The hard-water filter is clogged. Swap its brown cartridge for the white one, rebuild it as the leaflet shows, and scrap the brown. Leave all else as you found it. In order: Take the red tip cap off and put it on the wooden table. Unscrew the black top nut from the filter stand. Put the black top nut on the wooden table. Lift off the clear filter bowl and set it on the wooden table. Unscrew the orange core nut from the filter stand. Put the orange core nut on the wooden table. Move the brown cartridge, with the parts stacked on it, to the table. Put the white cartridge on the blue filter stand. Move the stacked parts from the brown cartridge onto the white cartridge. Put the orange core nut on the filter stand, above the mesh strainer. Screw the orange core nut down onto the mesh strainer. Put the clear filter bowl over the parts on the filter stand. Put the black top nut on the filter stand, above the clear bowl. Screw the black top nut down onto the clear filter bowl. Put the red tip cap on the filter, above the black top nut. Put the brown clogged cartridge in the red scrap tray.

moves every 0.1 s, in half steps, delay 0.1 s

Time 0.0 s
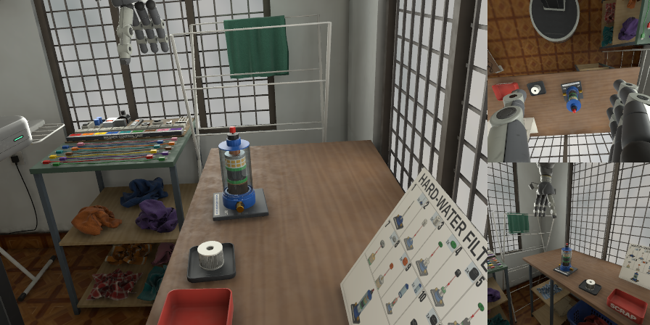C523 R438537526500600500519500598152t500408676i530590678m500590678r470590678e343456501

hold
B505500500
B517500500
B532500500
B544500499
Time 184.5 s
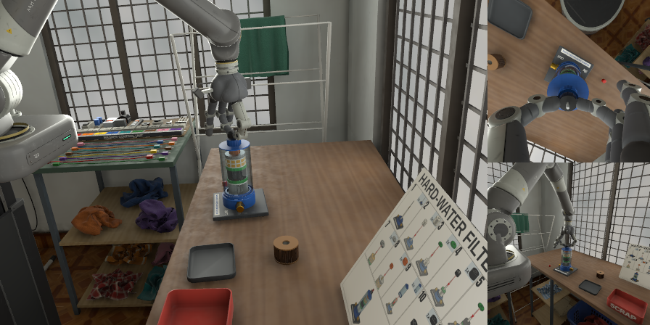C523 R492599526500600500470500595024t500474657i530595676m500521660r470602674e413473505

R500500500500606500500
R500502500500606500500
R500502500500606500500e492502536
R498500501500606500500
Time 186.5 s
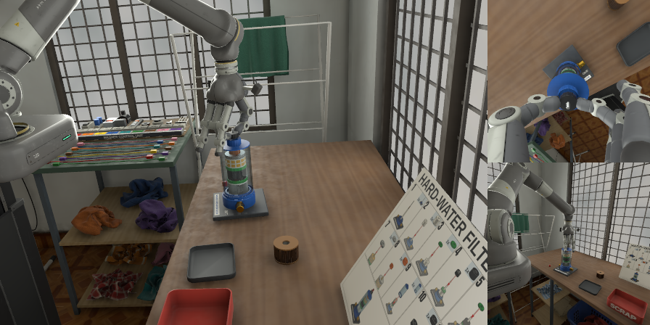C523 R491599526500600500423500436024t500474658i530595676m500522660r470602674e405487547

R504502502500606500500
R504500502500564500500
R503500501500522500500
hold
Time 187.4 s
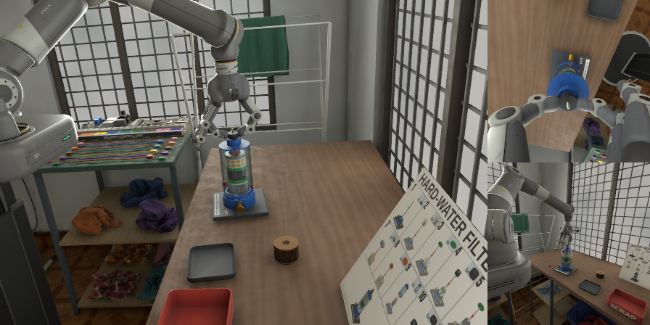C523 R491599526500600500401500483026t500474658i530595676m500523660r470603673e404493555

R503502501500448500500t500496500m500502500
R500500500500404500500t500496500m500502500r500501500
R501498497500388500500t500498500i500505497m500502500r500505497
R501500497500386500500m500502499
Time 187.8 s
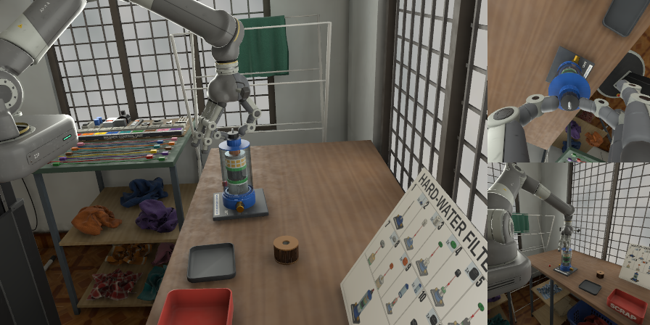C523 R491599526500600500422500438033t500471658i530595676m500527661r470603673e405487547

R500500500500386500500i500508496m500501499r500505497
R500498500500384500500i500515491r500507495
R500498500500384500500i500518489r500514490
R500498500500386500500i500517489r500510493
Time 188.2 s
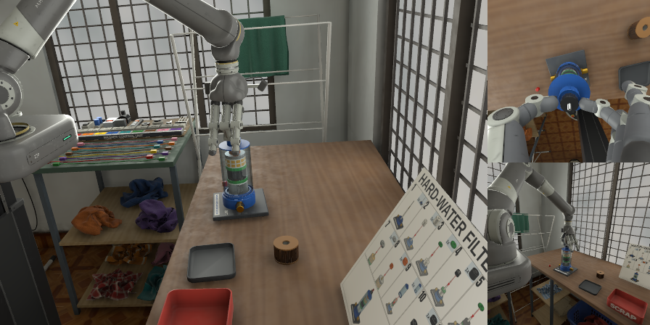C523 R492599526500600500500500400034t500470658i530608669m500528660r470606672e407480535

R500500500500388500500i500511492r500516487
R499500498500388500500i500506495r500511491e507486462
R499498498500388500500r500509492
R498500501501390502500i500504496r500507494
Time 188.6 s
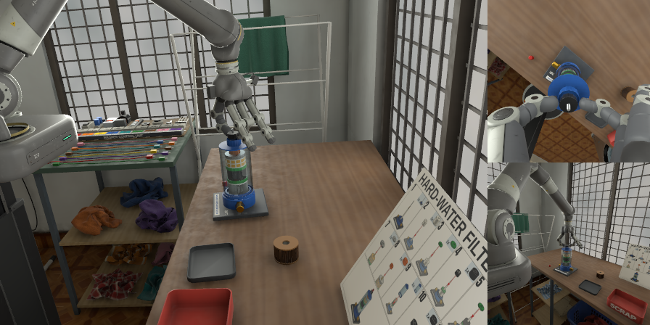C523 R492599526501600500578499437034t500470658i530621660m500528660r470618663e408476526

R500500500501392502500r500505496
R501500497500392500500i500505496r500505496
R499498498500392500500i500503497r500503497
R500498500500392500500i500503497r500502498
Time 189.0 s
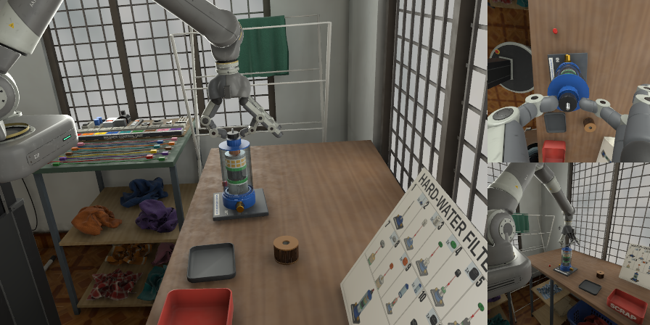C523 R492599526500600500598500518034t500470658i530623658m500528660r470623659e410474517

R500500500500392500500e507496474
R500500500500392500500r500504496
R500500500500392500500
R501500497500396500500
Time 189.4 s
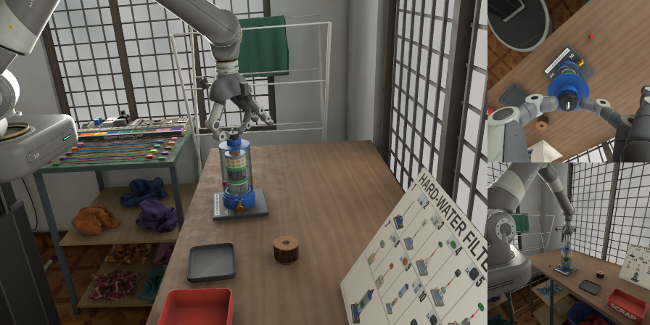C523 R492599526500600500551500586034t500470658i530625657m500528660r470622659e412473511

R502500499500398500500
R500498500500396500500m500499500
R500498500500396500500
R499500498500398500500e507502477
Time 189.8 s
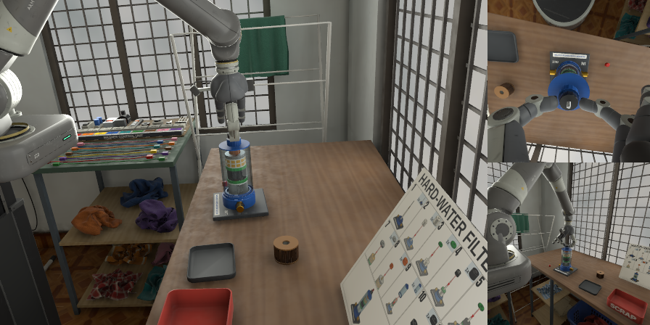C523 R492599526500600500473500596034t500470658i530625657m500527660r470622659e413473503

R500500500500404500500
R500500500500442500500
R502500499500482500500
hold
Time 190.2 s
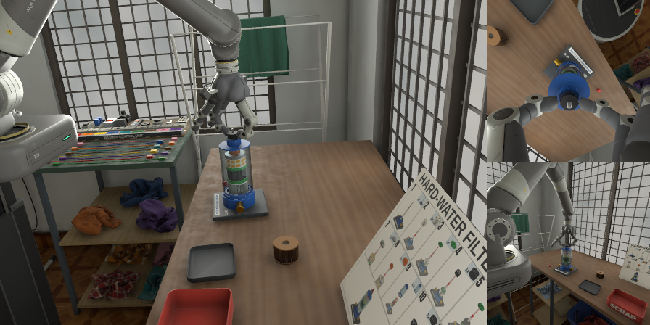C523 R492599526500600500425500566034t500470658i530625657m500527660r470622659e414474500

hold
Rt500504500r500503498
Rt500505500
hold
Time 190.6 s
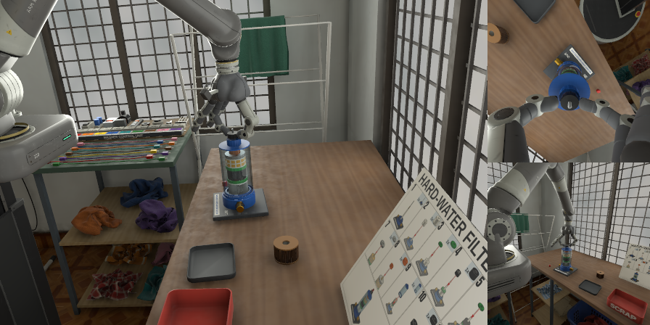C523 R492599526500600500425500567031t500473658i530625657m500527660r470624658e414474500

R500500500500508500500t500503500
R499500498500544500500t500503500
R499500498500584500500t500499499m500498499
R498500501500602500500t500502498i500495504m500492497r500495504
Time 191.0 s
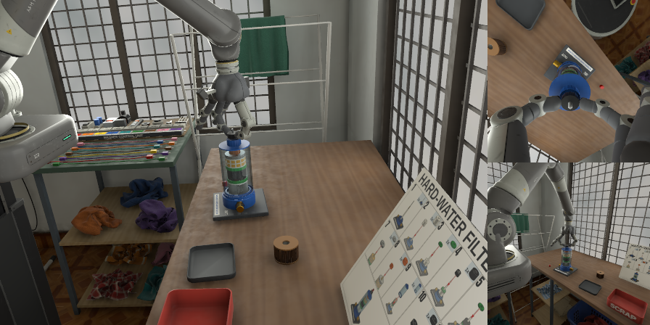C523 R492599526500600500452500588029t500475658i530625657m500527660r470625657e414473503

R499500503500606500500t500505497i500493506m500487495r500493506
R498500501500606500500t500507496i500493506m500488495r500492506
R500498500500604500500t500508497i500492506m500489496r500492506e491502534
R500498500500604500500i500492506r500492506
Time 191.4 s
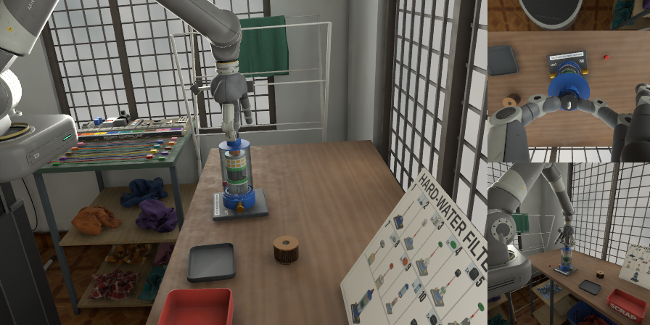C523 R492599526500600500532500595025t500475657i530617664m500523658r470616664e412474510

R498498501500606500500t500508497i500492505r500492505
R500500500500608500500i500492505r500492505
R501500502500608500500i500492505r500492505
R501500502500608500500i500492505r500492505
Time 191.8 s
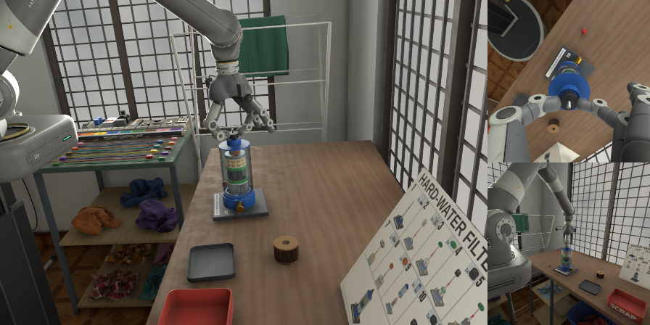C523 R492599525500600500592500539024t500475658i530607670m500523659r470606670e410474516

R501500502500610500500i500492505r500492504e492506540
R502500503500610500500i500492504r500492504
R502500503500608500500
R504500502500608500500
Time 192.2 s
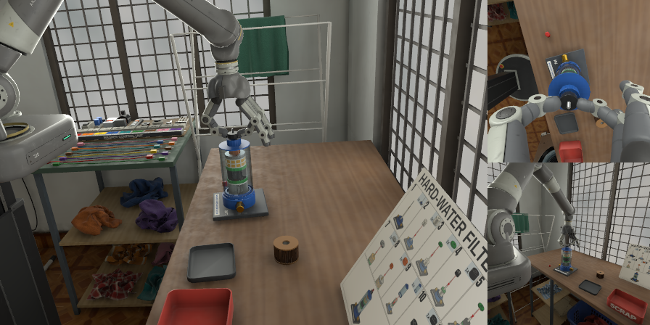C523 R491599525500600500590500457024t500475658i530597675m500523659r470597675e409476524

R504500502500612500500i500497501r500498501
R504500502500614500500e492520548
R506500501498614501500
R506500501498614501500
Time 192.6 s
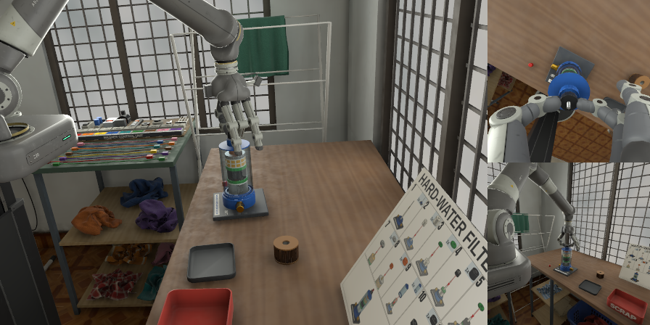C523 R491599526500600501534501406025t500475658i530594676m500523659r470595676e407478531

R504502500499614498500
R503502498499614498500
R503500498498614501500
R503502498499616503500
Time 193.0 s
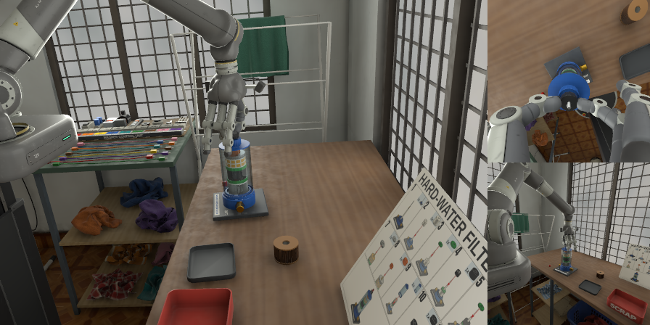C523 R491599526500600500439500421024t500476657i530594676m500523659r470595676e405485545

R503502498500616500500
R503500498500606500500
R502500496500564500500e499532532
R502502496500520500500
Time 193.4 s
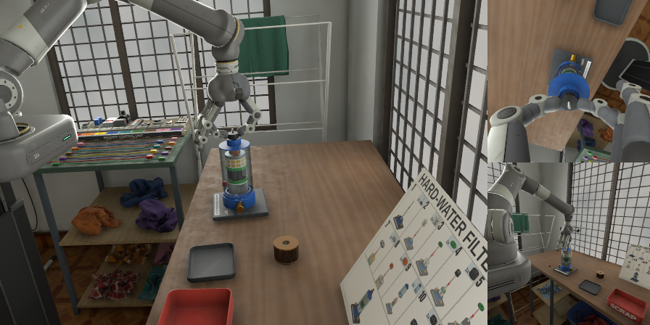C523 R492599526500600500402500482024t500476657i530594676m500524659r470595676e404493554

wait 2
Rt500504498m500494498
Rt500499500m500499500
Rt500498500m500501500
R501502497498492501500t500497500m500502500
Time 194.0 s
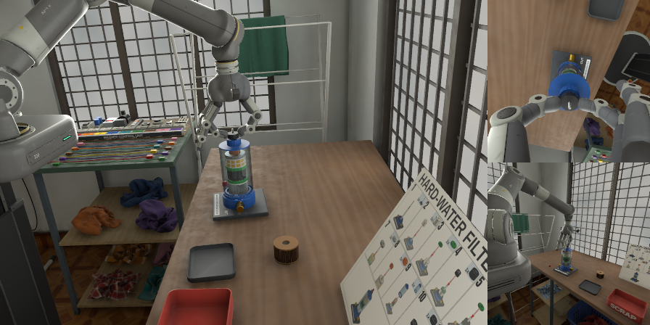C523 R492599526500600500401500483027t500475657i530594676m500525660r470595676e404493554

R501502497498450501500t500497500m500502500
R499502498500406500500
R499500498501388502500
R499498498501384502500
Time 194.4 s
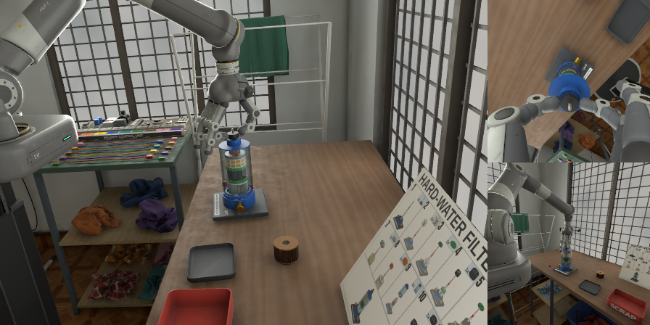C523 R492599526500600500429500430032t500473657i530594676m500528660r470595676e405487547

R500500500500384500500t500499500i500504498m500499500r500504498
R498500501500386500500t500498500i500515492r500515492
R500498500500386500500i500517491r500517491
R500498500502386499500i500514491r500515491
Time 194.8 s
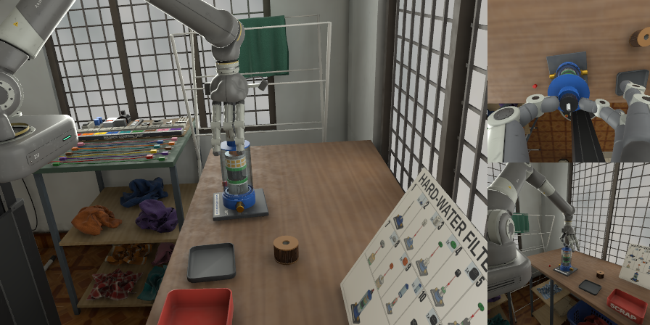C523 R492599526500600499511499401032t500471657i530607670m500527660r470608670e407480535

R499500498501386502500i500513491r500512491
R499500498500386500500i500511492r500510492e509486461
R500498500500390500500r500508494
R498500501500392500500t500500501i500504497
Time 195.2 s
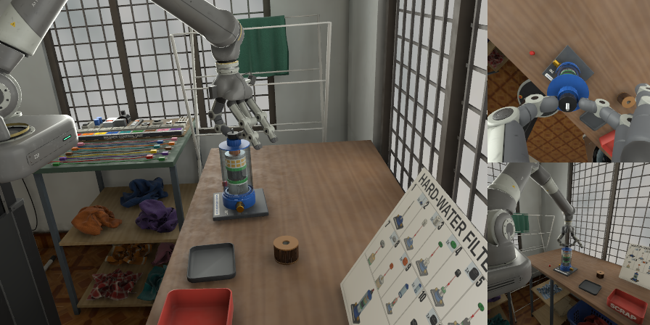C523 R492599526500600499584499445033t500471657i530620660m500527660r470622660e408476526

R500500500501392502500i500503498r500502498
R501500497501392502500i500502498r500501499
R502498499500392500500i500501499
R500498500500392500500i500501499
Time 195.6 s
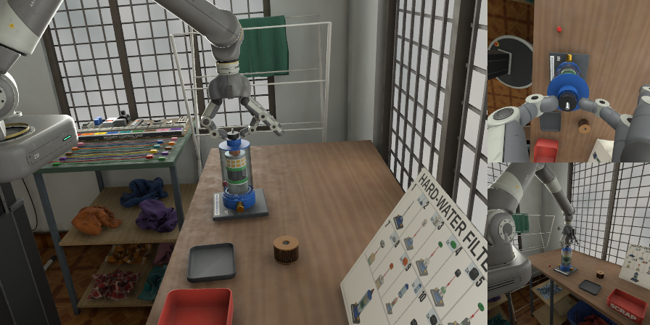C523 R492599526500600500596500527033t500470658i530623658m500527660r470624658e410474517

R497500499500392500500e506496472
R499500498500392500500
R500500500500390500500
R502500499500392500500
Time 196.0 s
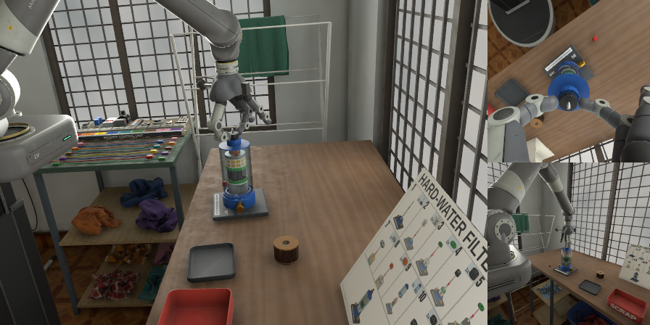C523 R492599526500600500542500591033t500471658i530624658m500527660r470624657e412473510

R500500500500394500500
R500500500501394502500i500501499
R500500500500396500500
R502500499500396500500e506500480
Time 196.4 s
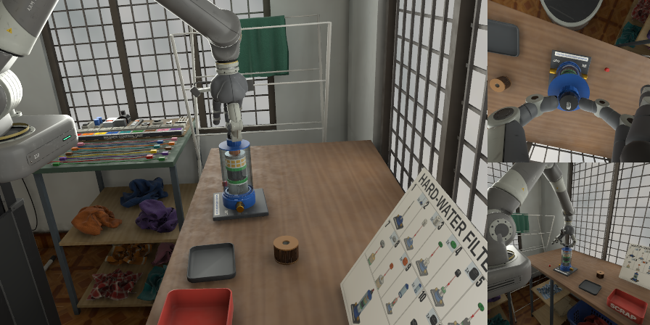C523 R492599526500600500462500592033t500471658i530625657m500527660r470624657e414474503

R500500500500406500500
R500500500500446500500
hold
hold
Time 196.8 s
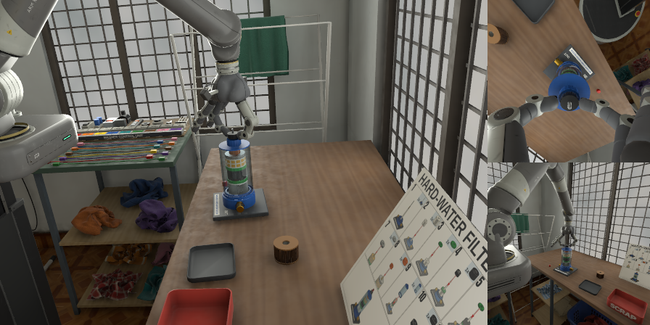C523 R492599526500600500425500567033t500471658i530625657m500527660r470624657e414474500

hold
R500500500500500500500t500505500m500495500
hold
Rt500505500m500499500
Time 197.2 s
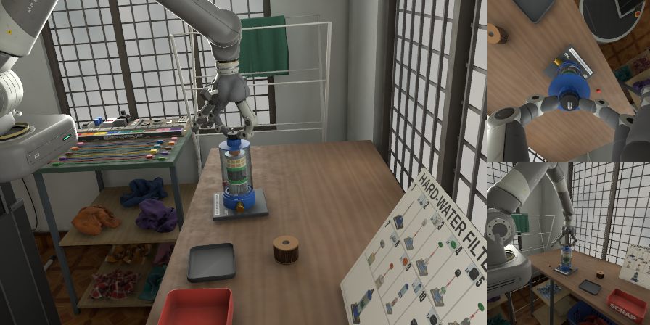C523 R492599526500600500426500567030t500473658i530625657m500525660r470624657e414474501

R499500498500508500500m500501500
R499500498500546500500t500500499i500499501m500496499
R500500500500586500500t500502497i500494505m500490496r500495504
R501500502500602500500t500505496i500493506m500485493r500493506
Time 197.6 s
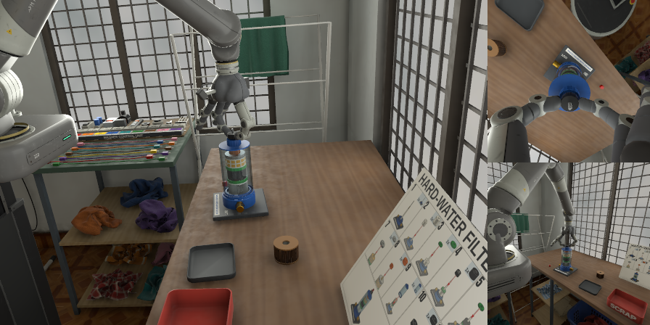C523 R492599526500600500453500588027t500475658i530623658m500524660r470623658e414474503

R503500501500604500500t500507496i500492506r500492506
R502498499500604500500t500508497i500492506m500487495r500492506
R502498499500604500500i500492506m500487495r500492506
R502498499500604500500i500492505r500492505
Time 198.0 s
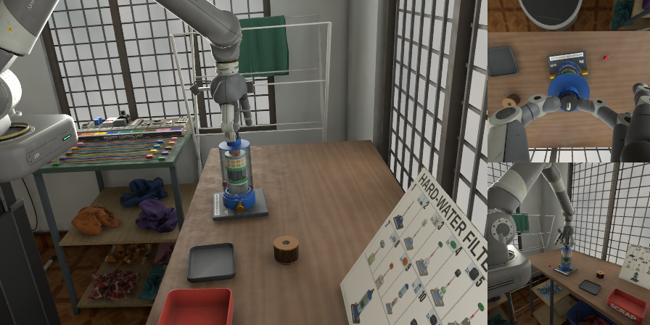C523 R492599526500600500532500595025t500475658i530613666m500523660r470613666e412474509

R502498499500608500500i500492505r500492505e490502537
R502498499500608500500i500492505r500492505
R500498500500608500500i500492505r500492505
R502500499500610500500i500492504r500492505
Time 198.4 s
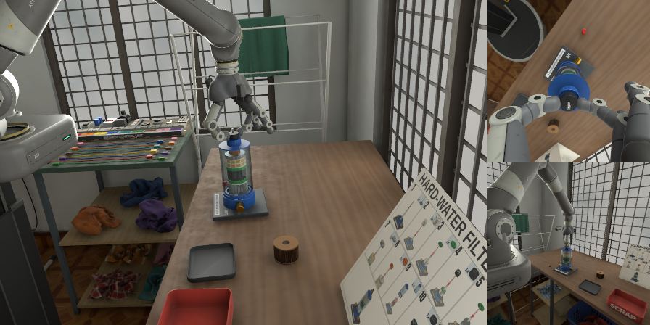C523 R492599526500600500592500539025t500475658i530603672m500522660r470603672e410474517

R502500499500610500500i500493504r500494503
R503498501500608500500i500494503r500497501
R503500501500608500500
R503500501500610500500r500498501e492514543
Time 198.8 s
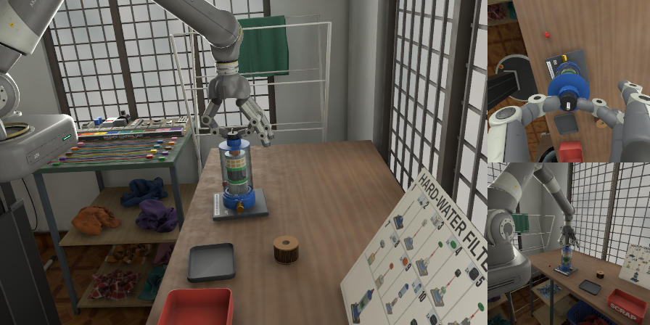C523 R492599526500600500590500456024t500474658i530596676m500522660r470597675e409476524

R503500501500612500500
R503500501500612500500
R503500501500614500500
R503500501500614500500
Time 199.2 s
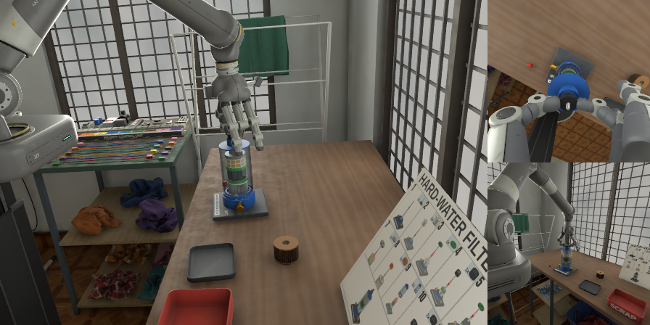C523 R491599526500600500523500403024t500474658i530595676m500522660r470596676e407479534

R503500501500614500500e493528552
R503500501500614500500
R503500501498614501500
R503500501501616502500
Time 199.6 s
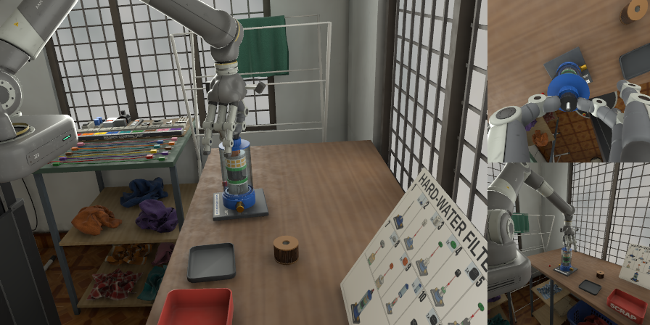C523 R491599526500600500439500421025t500475658i530595676m500522660r470595676e405485545

R504500500500616500500
R503500498500606500500
R502500499500564500500
hold
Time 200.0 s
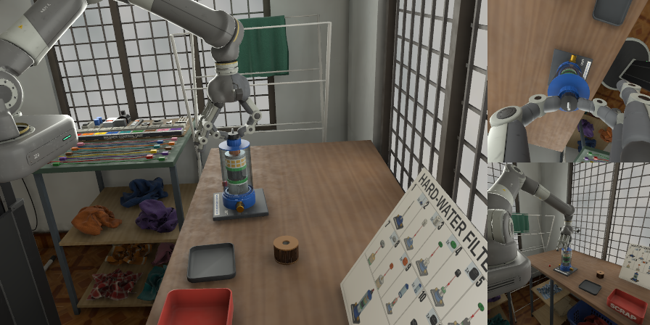C523 R491599526500600500402500482025t500475658i530595676m500523660r470595676e404493554

R502500499500502500500
hold
hold
Rt500505497m500489495r500499500
Rt500502499m500496499r500499500
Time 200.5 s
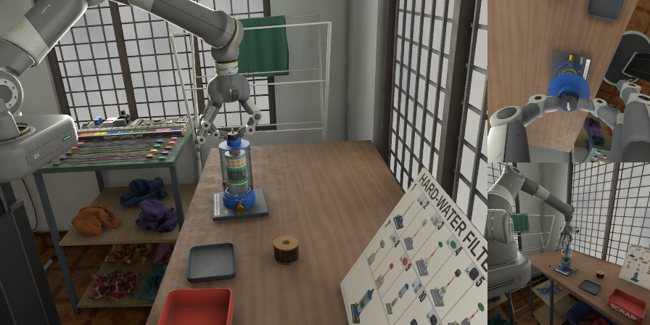C523 R492599526501600500401501484025t500475658i530595676m500523660r470595677e404493554

Rt500499500m500501500r500501500
R502500499499490503500t500498500m500502500r500501500
R502500499499450503500t500496500m500502500
R501502497500406500500m500502500
R498500497502388499500
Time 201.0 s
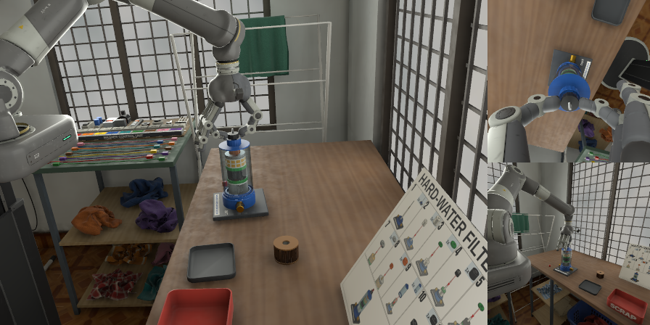C523 R492599526500600500409499458031t500473658i530595676m500527661r470596676e405489549

R499500498500384500500m500500499
R500500500500384500500i500510495r500509495e507472455
R499500503500386500500i500517491r500516491
R498498501500386500500i500517490r500520487
